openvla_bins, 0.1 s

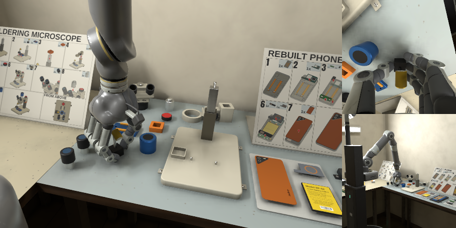R -147 86 621, -10 83 54, -74 30 -60, 28, tips 0 -24 175, 30 20 176, 0 27 178, -30 20 176. Base. Camera 407, 5 -88 -47

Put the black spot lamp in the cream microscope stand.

128 126 126 126 137 135 22 128 128 128 128 128 128 128 128 128 128 128 128 128 128 128
